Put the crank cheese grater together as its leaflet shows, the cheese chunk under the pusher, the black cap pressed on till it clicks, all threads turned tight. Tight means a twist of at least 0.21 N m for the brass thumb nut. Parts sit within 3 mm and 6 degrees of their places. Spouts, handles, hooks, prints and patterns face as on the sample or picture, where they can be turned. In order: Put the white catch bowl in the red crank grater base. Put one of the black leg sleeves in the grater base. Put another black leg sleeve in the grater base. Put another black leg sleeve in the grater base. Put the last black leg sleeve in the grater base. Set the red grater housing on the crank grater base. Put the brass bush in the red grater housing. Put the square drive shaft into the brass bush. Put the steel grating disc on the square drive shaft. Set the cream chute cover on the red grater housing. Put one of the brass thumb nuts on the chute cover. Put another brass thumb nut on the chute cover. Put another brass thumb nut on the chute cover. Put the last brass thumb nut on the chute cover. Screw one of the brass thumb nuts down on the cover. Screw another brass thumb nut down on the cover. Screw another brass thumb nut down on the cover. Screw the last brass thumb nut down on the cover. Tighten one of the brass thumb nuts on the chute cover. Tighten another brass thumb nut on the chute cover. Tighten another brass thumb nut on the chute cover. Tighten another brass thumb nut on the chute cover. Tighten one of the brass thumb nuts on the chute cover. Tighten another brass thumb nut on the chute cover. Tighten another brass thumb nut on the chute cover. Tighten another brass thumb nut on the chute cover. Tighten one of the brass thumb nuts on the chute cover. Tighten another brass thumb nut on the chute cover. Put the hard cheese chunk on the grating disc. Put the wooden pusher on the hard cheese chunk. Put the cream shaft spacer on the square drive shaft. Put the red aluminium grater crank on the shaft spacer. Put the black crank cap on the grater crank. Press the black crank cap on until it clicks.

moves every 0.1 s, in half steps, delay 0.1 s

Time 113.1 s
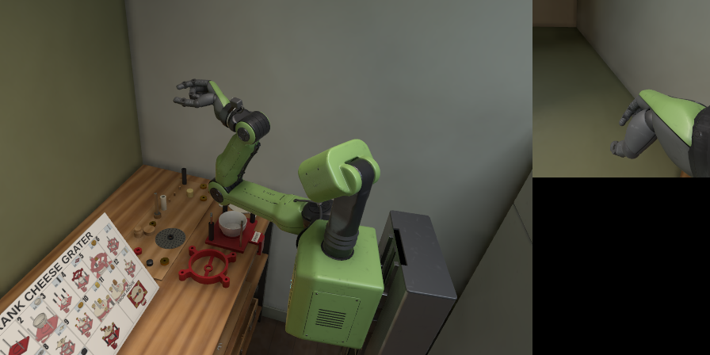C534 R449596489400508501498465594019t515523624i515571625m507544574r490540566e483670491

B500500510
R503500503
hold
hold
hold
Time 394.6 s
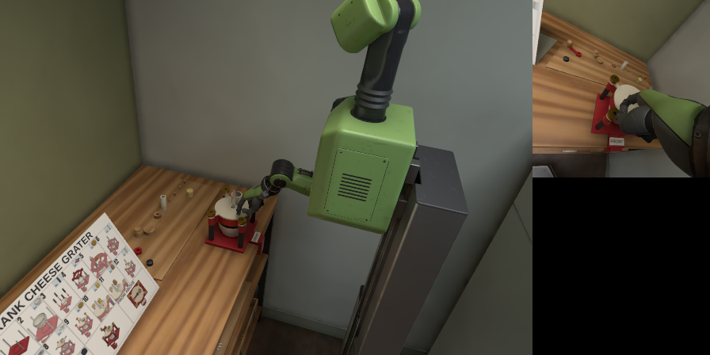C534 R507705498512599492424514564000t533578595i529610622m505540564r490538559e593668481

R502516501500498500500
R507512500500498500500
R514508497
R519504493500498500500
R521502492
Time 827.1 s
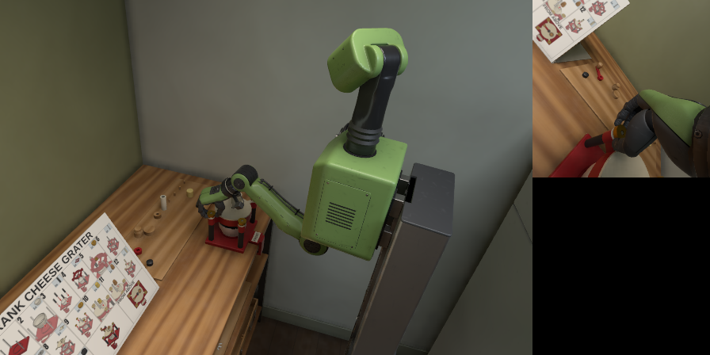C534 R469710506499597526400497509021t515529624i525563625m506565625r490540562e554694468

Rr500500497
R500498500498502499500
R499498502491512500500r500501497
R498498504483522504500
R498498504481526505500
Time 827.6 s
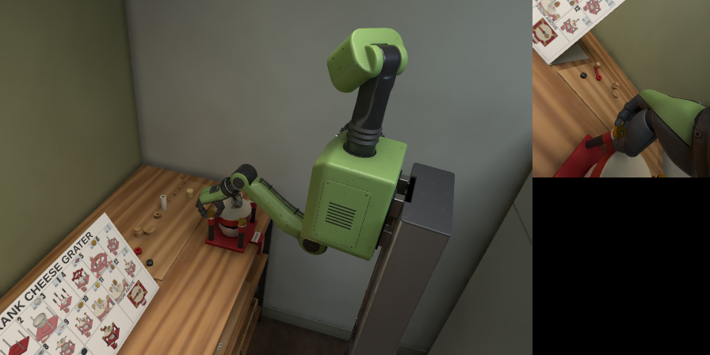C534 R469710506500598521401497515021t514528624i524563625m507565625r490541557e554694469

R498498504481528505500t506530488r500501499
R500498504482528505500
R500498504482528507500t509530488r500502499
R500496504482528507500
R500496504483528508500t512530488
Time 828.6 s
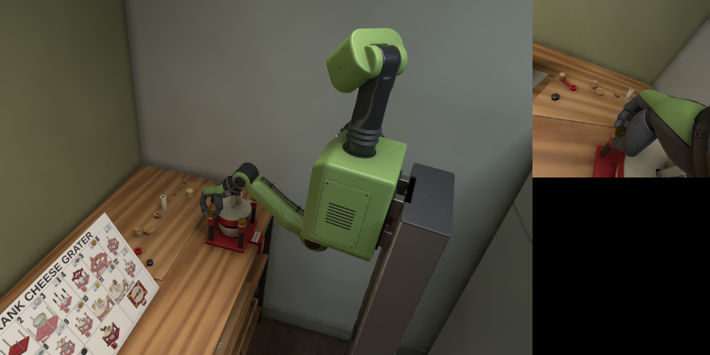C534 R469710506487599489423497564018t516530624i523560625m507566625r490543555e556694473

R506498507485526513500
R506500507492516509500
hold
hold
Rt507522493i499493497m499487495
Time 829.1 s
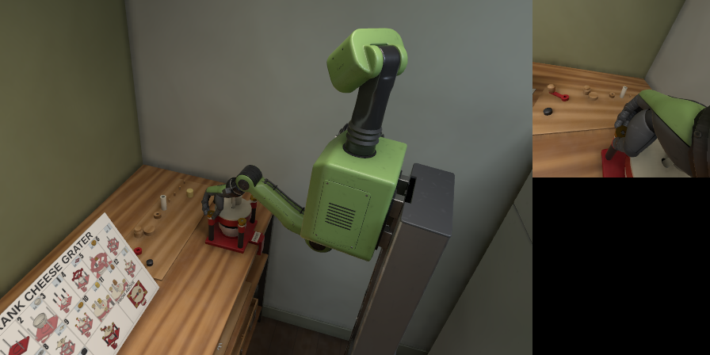C534 R469710506479596484431497572019t514530624i523560625m506567625r490543555e559695472

Rt502508498i500498499m500495498
Rt500499500i500501500m500501500
Rt500498500i500502500m500502500
R502500505t500498500i499503500m500503500
Rt500497500i499503500m500504500
Rt501492500i500512500m500507500r500498504
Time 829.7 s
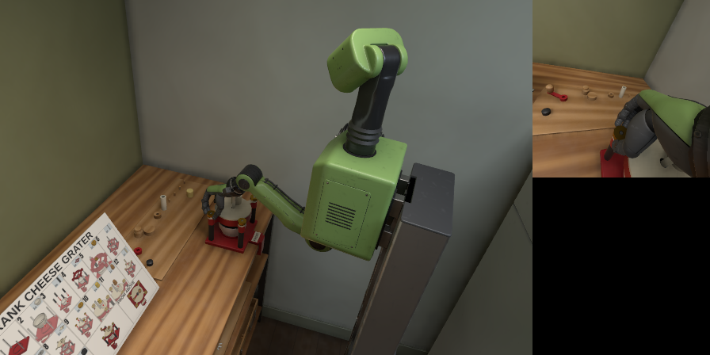C534 R469710507479596484431497573026t514526624i523564625m507570625r490543555e559695473

Rt501491500i500513500m500504500r500497506
Rt501495500i500509500r500498507
Ri500502500r500499506
Rr500500504
Rr500500503
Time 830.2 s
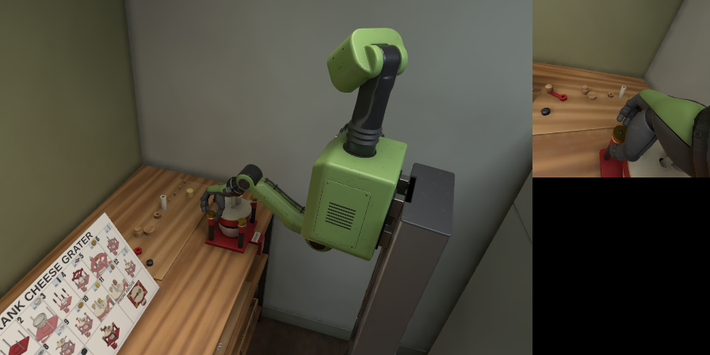C534 R469710507479597484431497573042t514518624i523575625m507574625r490540564e559695473

hold
hold
R498500499505490493500t501502500m500499499
R499500497512480488500t501510499i500496500m499495499r500500498
R497498497515474487500t501503500i500499500m500498500r500499500
R497500497516472488500t501511498i500494499m500494499r500500498
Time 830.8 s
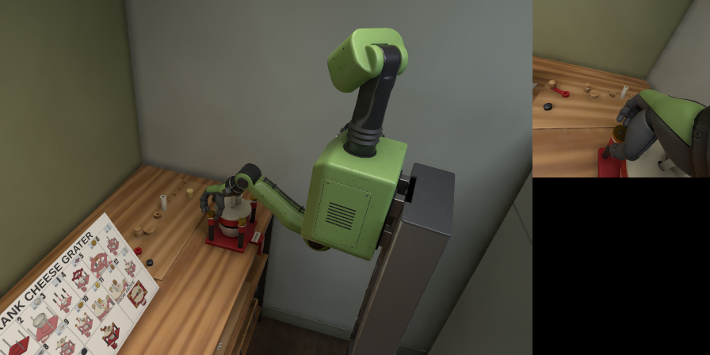C534 R469710507486598488425497566034t515523624i523573625m506572624r490541565e557694473

R497500497516472488500t499497501i500500501m500502501r500500501
R499500497516472489500
R499500497517472490500t499493501i500502501
R499500497517472492500t500497500m500501500
R498500495518472493500t500499500
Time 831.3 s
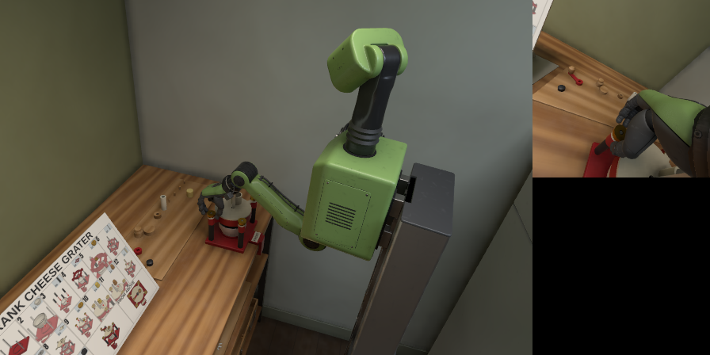C534 R469710507497600500411497546036t515522624i523573626m506573625r490540566e554694472

R500500496518472493500
R500500496518474495500
R500500496519474495500
R502502496519472495500
R502502496519474497500
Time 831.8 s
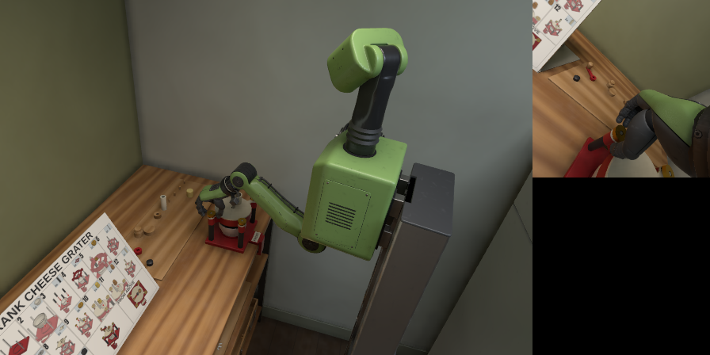C534 R469710506500599517402497521037t515521624i523573626m506573625r490540566e553694470

R502500496512484499500
hold
hold
hold
R497500501t500505500i500494500m500495500
hold
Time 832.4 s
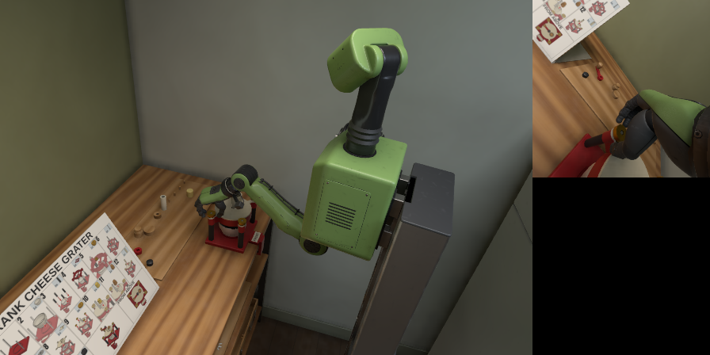C534 R469710506499597526400497509037t515521624i523573626m506573625r490540566e554694468

Rt500505500i500493500m500495500
Rt500504500i500493500m500495500
Rt500504500i500494500m500495500
R500500500497502501500t500499500i500498499m500495500
R500500500491512500500t501511497i499493498m500496498r500500499
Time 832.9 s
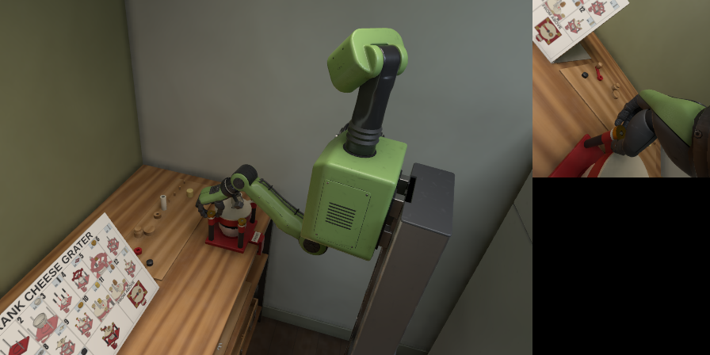C534 R469710506499597526400497509024t515525625i524564626m506566626r490540566e554694468

R501500503484522502500t502523493i498488496m500491496r500500497
R500498504481526505500t504529490i498485495m499488494
R500498504481528505500t504522493i498489496m500491496r500500497
R500498504482528505500t505524492i498487496m500490496r500500497
R498498504482528507500t507527490i497486495m500489495
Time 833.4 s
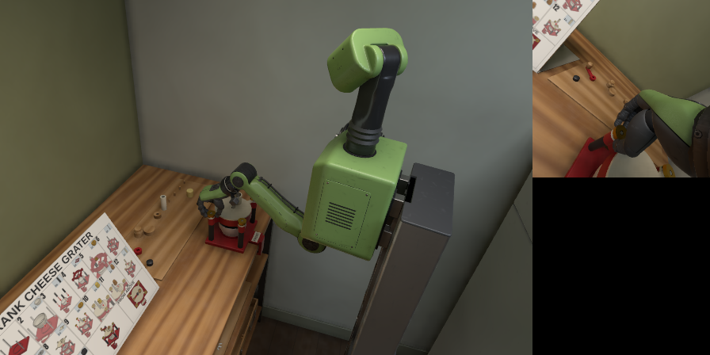C534 R469710506500599511405497530021t512527624i524562625m506564625r490540562e553694471

R500496504482528507500t509530489i497485495m499487495r500500497
R500496504483528508500
R500498504483528510500r500501497
R502498505483528510500t511531488m499487494
R504498506484528511500t505529489m499486494r500501498
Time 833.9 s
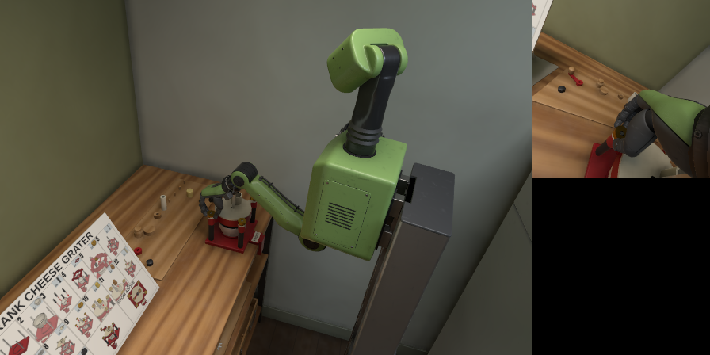C534 R469710506494600496414497551019t515529624i523560625m506565625r490541559e554694472

R504498506484528512500
R506498507485528515500
R506498507485526513500t507529489i498489495r500501499
R506500507492516509500
R504500506497506503500
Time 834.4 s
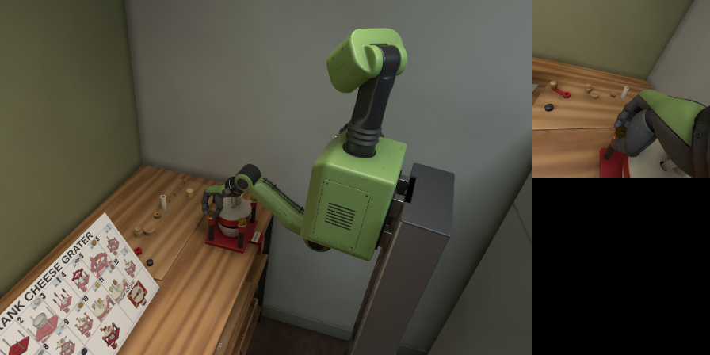C534 R468710506480597484431497572018t512529624i523559625m506566625r490542556e559695472

hold
Rt510528489m499484493r500501500
Rt508522493i498492497m499488495
Rt503508498i499497499m500496499r499500500
Rt500499500i500501500m500501500r500499500
Rt500498500i500502500m500502500
Rt500497500i500503500m500503500
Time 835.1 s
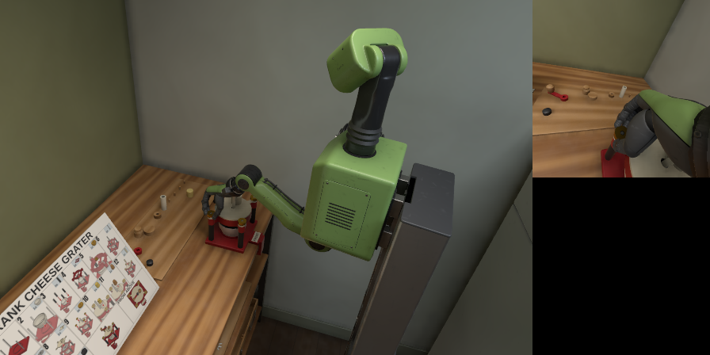C534 R469710507479596484432497573023t512526624i524562625m506568625r490542556e559695473

Rt500497500i500503500m500504500
Rt501492500i500512500m500508500r500499504
Rt502493500i500514500m500505500r500498506
Rt502496500i500510500r500498508
Ri500502500
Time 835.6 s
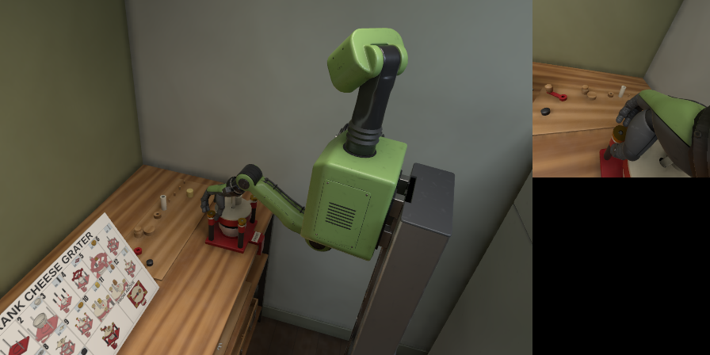C534 R469710507479596484432497573042t514519624i524576625m506575625r490540562e559695473

Rr500500504
hold
hold
R498500499507490494500t501503500i500499500m500499500
R498500499514478489500t501510499i499496500m500496499r500500499
R496498498515474487500t501503500i500499500m500499500r500500501
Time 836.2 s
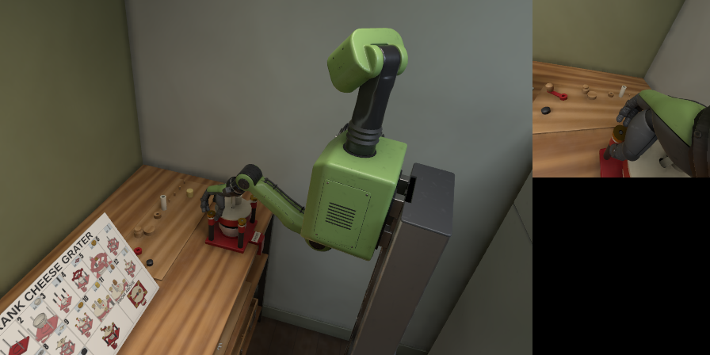C534 R469710507483598486428497569039t515520624i524574625m506574625r490540566e557694473

R497500497515474487500t501509499i500495499m500495499r500500498
R497500497516472488500t500496501i500501500m500501501r500500501
R497500497517472490500
R499500497517472490500t499494501
R500500496517472492500t500498500
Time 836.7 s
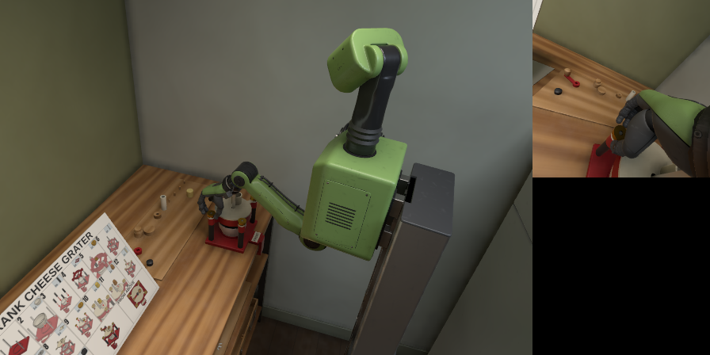C534 R469710507496600499413497549036t515522624i523573625m506573625r490540566e554694472

R498500495517472492500
R500500496518472493500
R500500496519472495500
R500500496519474495500
R502502496519474495500
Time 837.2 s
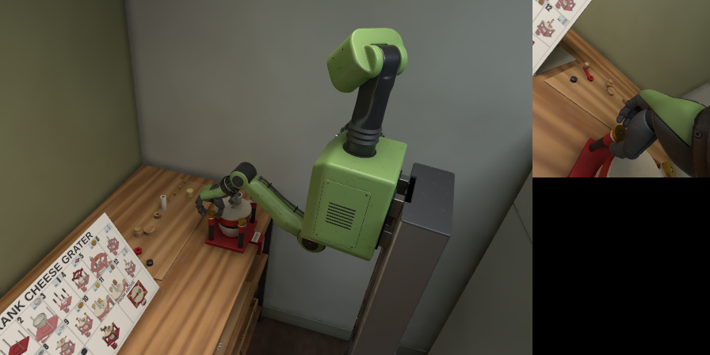C534 R469710507500599514404497526037t515521624i523573625m506573626r490540566e553694471

R502502496519476497500
R500500496512484499500
hold
hold
hold
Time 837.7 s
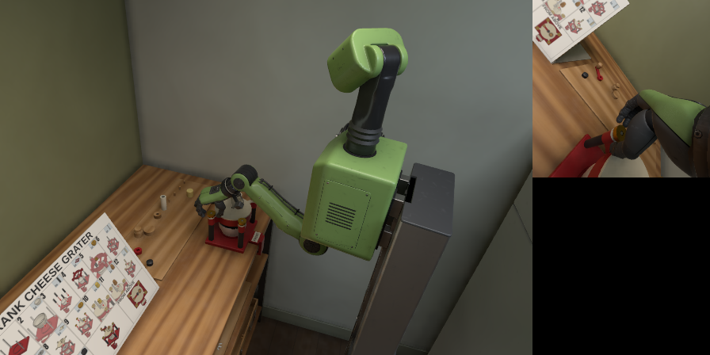C534 R469710506499597526400497509037t515521624i523573625m506573626r490540566e554694468

Rt500505500i500496500m500494500
R502500501
Rt500505500i500496500m500494500
Rt500504500i500496500m500494500
Rt500504500i500496500m500494500
R500500500498502499500t500499500i500496500m500499499
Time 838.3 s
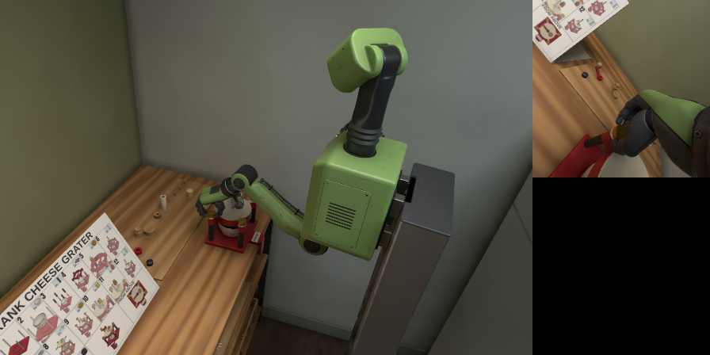C534 R469710506499597526400497509026t515526625i523567625m506566626r490540566e554694468

R499500502491510500500i500496500
R499500502484520502500t500502500i501500500m500497499
R499498502481526505500t501515497i500496499m500491498r500500498
R501498503481528505500t502524493i499492497m500488496r500500497
R500498504482528505500t503524492i498490497m500488495r500500497
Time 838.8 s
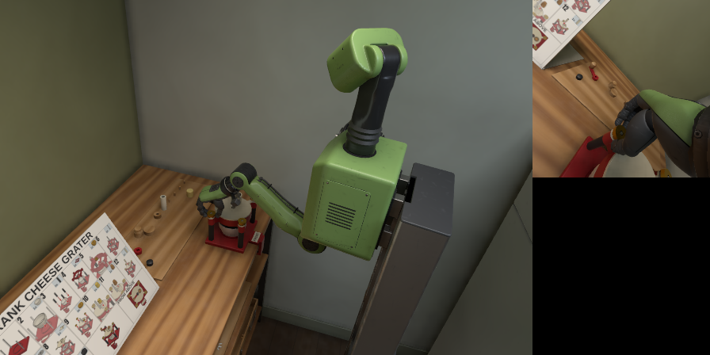C534 R469710506500599514403497525023t514527625i524564625m506565626r490540565e553694471

R498498504482528507500t504524492m499487495r500500497
R498498504482528507500t505527491i498490497m499485494r500500497
R500498504483528508500t506530488i498489496m499484493r500500497
R502498505483528510500t505530488m499483493r500500497
R502500505483528510500r500501497
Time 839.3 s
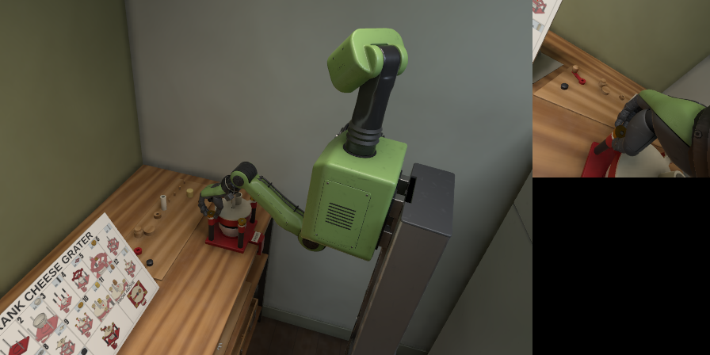C534 R469710506496600500412497547020t515529624i523562625m507565626r490540561e554694472

R504500506484528511500m498482492r500501497
R504500506484528512500
R504500506484528512500
R506500507485526513500r500501499
R506500507492516509500
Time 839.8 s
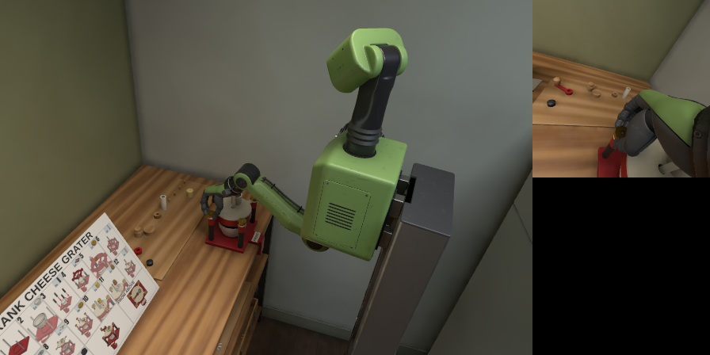C534 R469710506484598487426497568019t512529624i523561624m505566626r490541557e557695473

R504500506
Rt510529488i499492497r500501499
hold
Rt508523492i499494498m500485494
Rt502508498i499498499m500495498
Rt499499500i499501500m500501500r500499501
Rt499498500i499502500m499502500
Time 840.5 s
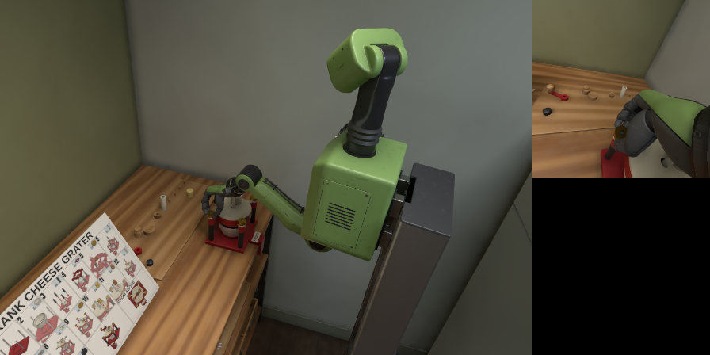C534 R469710506479596484431497573022t511528624i524562624m506567626r490543556e559695473

Rt500497500i500503500m499503500
Rt500497500i500504500m500504500
Rt502491500i500511500m500507499r500499504
Rt503493500i500513500m501505499r500499505
Ri500507500r500499505
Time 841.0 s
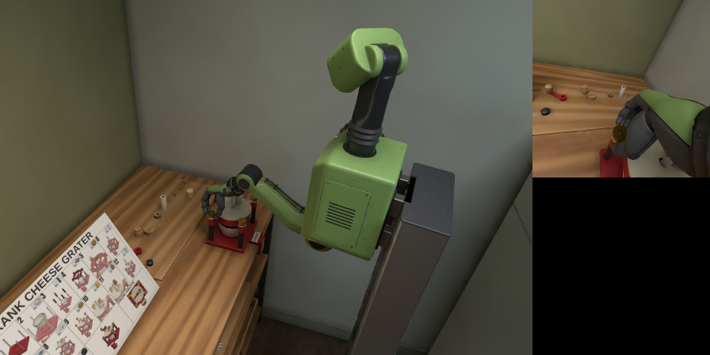C534 R469710507479597484432497573040t513519624i523573625m506574625r490541560e559695473

Rt502499500i500501501r500499505
Rr500499504
Rr500500503
Rr500500502
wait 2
R500484500
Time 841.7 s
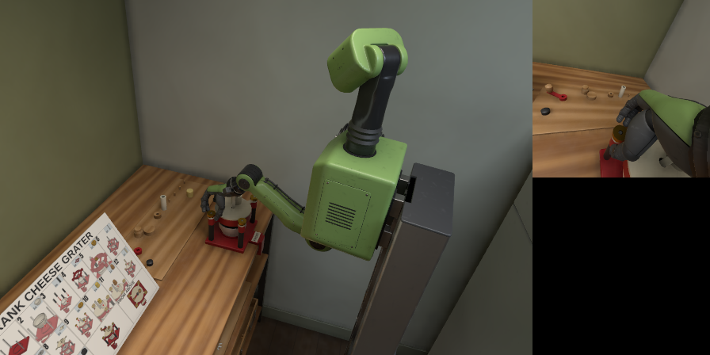C534 R469710507479597484432497573041t514518624i523575626m506575625r490540566e559695473

R500466500501500498500
R499454506506496496500
R501452513511490494500
R503456519517484490500
R506464522519480486500
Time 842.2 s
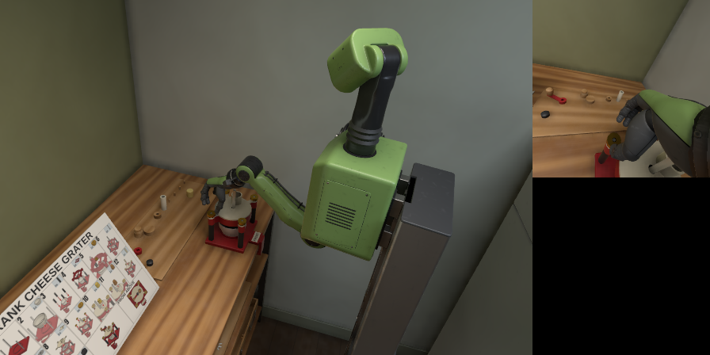C534 R469700509483598489428495569041t514518624i523575626m506575625r490540566e554693478

R507468523519482486500
R506472520517484490500
R504480515512488492500
R504486511510492493500
R502492505
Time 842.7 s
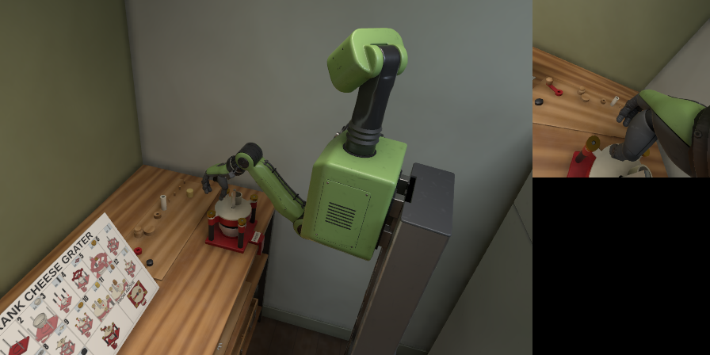C534 R471693515493600502418493557041t514518624i523575626m506575625r490540566e550691483

R499496502503498499500
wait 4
R501500498
hold
hold
hold
B500500505
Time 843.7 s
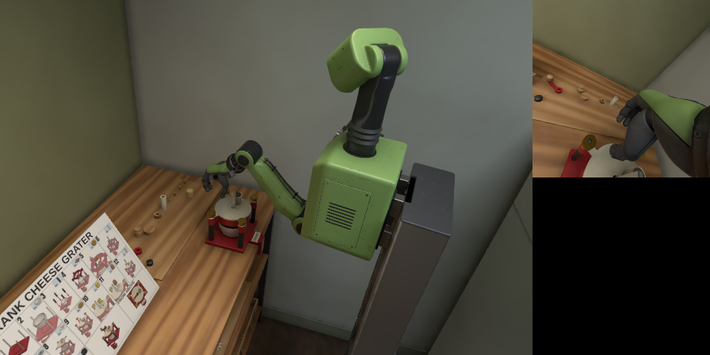C534 R472692515494600504417493556041t514518624i523575626m506575625r490540566e549691483

B500500519
R499500497500500500500 B500500537
R497502497 B500500547
R496500498500500500500 B500500543
R498500499 B500500528
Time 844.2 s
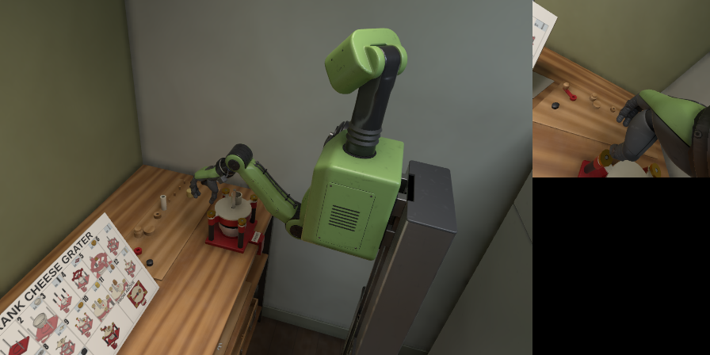C534 R462692504494600503412493546041t514518624i523575626m506575625r490540566e544691481

hold
R503500502
hold
hold
hold
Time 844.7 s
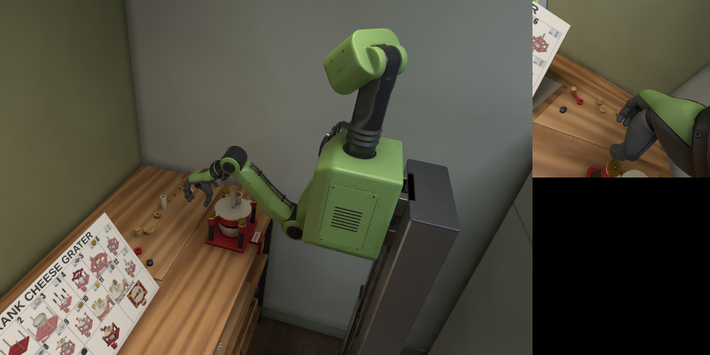C534 R459692501494600502410493544041t514518624i523575626m506575625r490540566e540691480

hold
hold
R507504504504496498500
R513510506509492496500
R518514509513488494500
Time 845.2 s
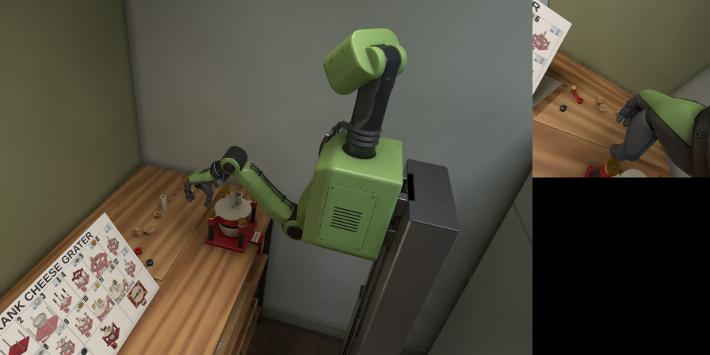C534 R460693502495600504409493542041t514518624i523575626m506575625r490540566e541691480

R523518509516486493500
R528522512520482491500
R531524514521480489500
R529524513518480490500
R524524510517484492500
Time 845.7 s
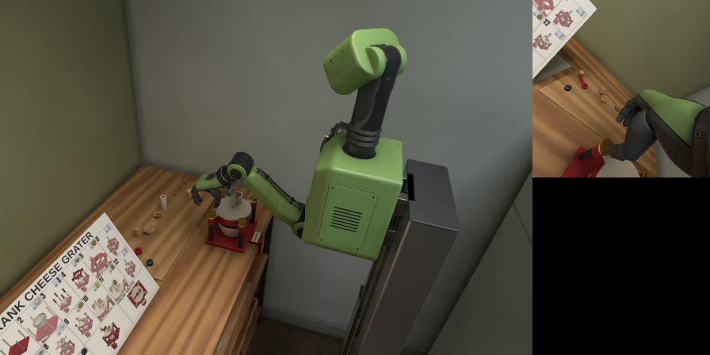C534 R468699506501598521403495525041t514518624i523575626m506575625r490540566e551693482

R513528506510488495500
R503530502
R500520500
R500508500
hold
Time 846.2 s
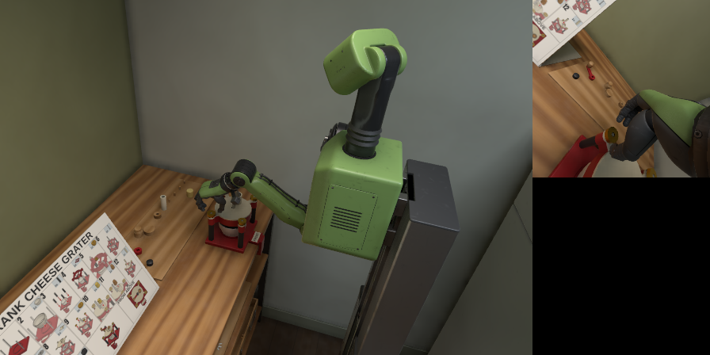C534 R469704507502597526402497519041t514518624i523575626m506575625r490540566e555693481

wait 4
R500498500
hold
hold
hold
R498512499500498500500t501502500i500498500m500499500
R498524496500496500500t501509499i500495499m500496499r500500498
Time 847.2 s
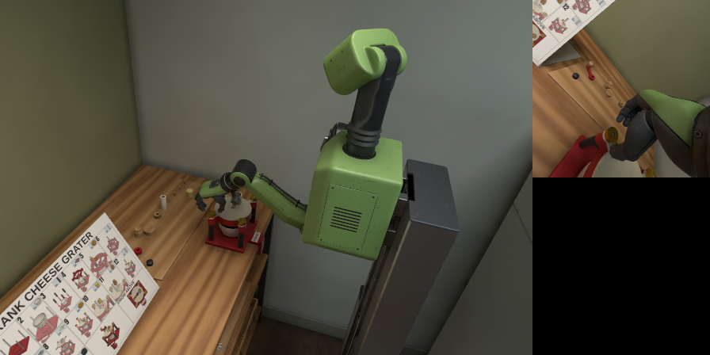C534 R469705507502597526402497519041t515519624i523574626m506575625r490540566e556694481

R499526497t501503500i500498500m500498500r500500499
R501520498t501509499i500495499m500495499r500500498
R500512500t500497501i500502501m500501501r500500501
R500504500i500502500
Rt499495501
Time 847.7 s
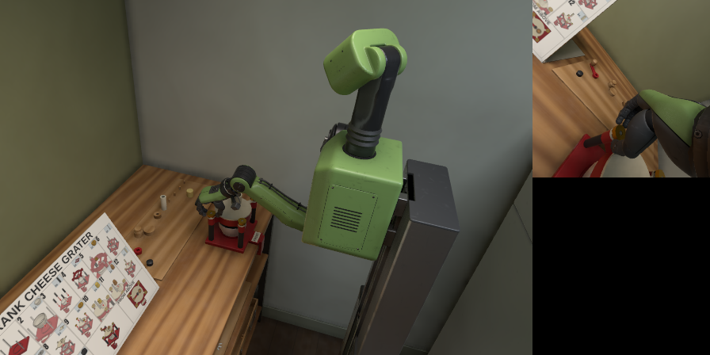C534 R469710506501597526402497518034t515523624i523572626m506572625r490540565e558694480

hold
Rt500505500i500496500m500495500
Rt500506500m500494500
Rt500506500i500496500m500494500
Rt500505500i500495500m500494500
Rt500500499m500494500
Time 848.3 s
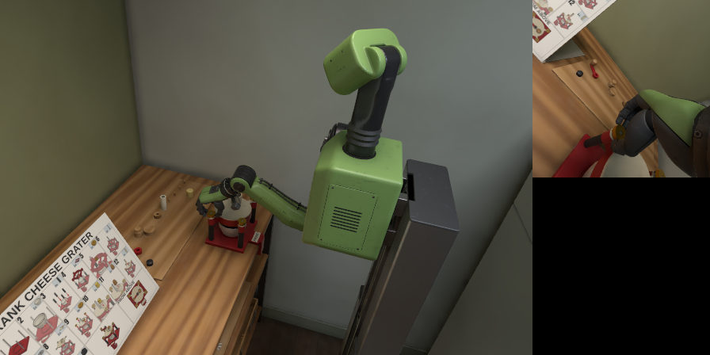C534 R469710506501597526402497518027t515526625i523568625m506567626r490540566e558694480

Ri500495500m500499499
Rt500507498i500498499m500496498
Rt502520495i499494498m500491496r500500498
Rt503529490i498489496m499486494r500500497
Rt503527491
Ri499488496m499486494r500500497
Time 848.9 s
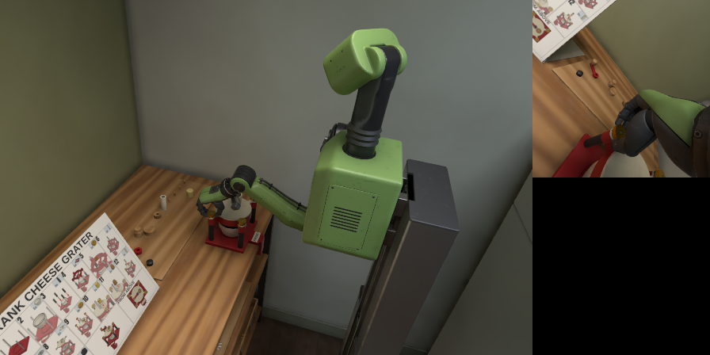C534 R469710506501597526402497518021t515529624i523565625m506565625r490540563e558694480

Rt504527491i499487496m500485494r500500497
Rt504525491i499488496m500487494
Rt504526491r500500497
Rt504527490m500486494
R497498501492510502500t503524492i498489497m500488495r500501497
R499498502485522505500t503523492i498490497
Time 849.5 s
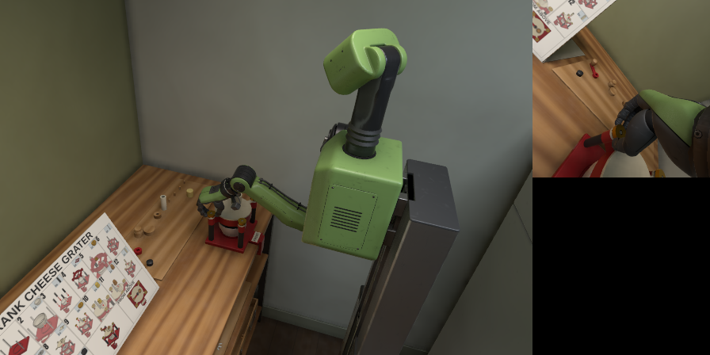C534 R469710506502597525402497518021t515529624i524565625m506565625r490540558e557694480

R498498503482528506500t504526491i498489497m499487495
R498498503482528506500t506529489i498487496m499485494r500501499
R498498503481528507500t507530488m499484493
R500498504483530508500t509530488r500501499
R500498504483530508500t510531488r500501499
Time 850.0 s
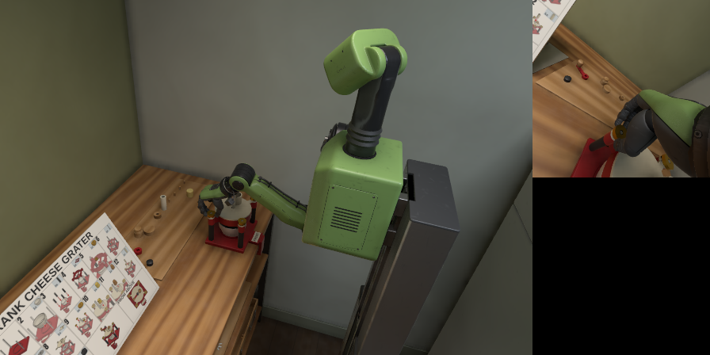C534 R469710506500600509409497542020t511529624i524563625m505565625r490542556e557693482

R500498504484528511500
R501498506484528511500
R503498507484528511500
R505498508483528513500
R505498508484528514500
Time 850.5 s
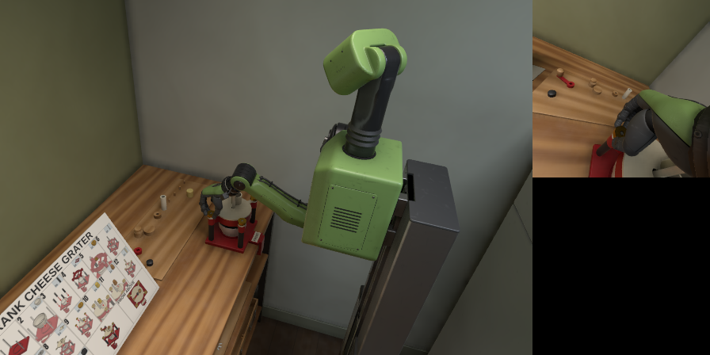C534 R469709506491599495423497564019t514529624i524561624m505565625r490543555e559693484

R505500508485528517500
R505500508485526517500
R505500508
R503500507496506502500
Rt510530488m500481492
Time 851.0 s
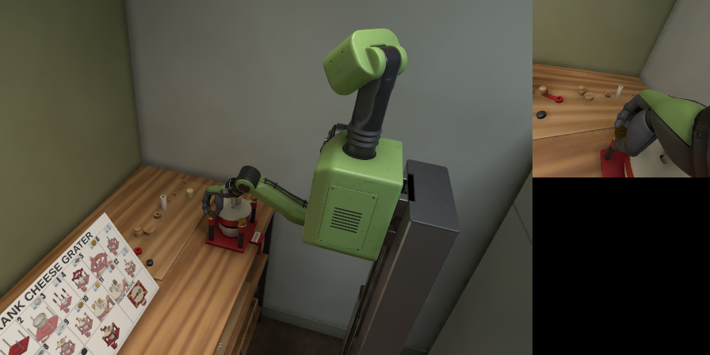C534 R469709506478597487437496577019t512529624i524560624m506567626r490543555e563693485

hold
R503500507500502500500t508523492i498494497m499485494
Rt503508498i499498499m499495498
Rt500499500i500501500m499501500
R504500505t500498500i500502500m499502500
Rt500498500i500503500m499503500
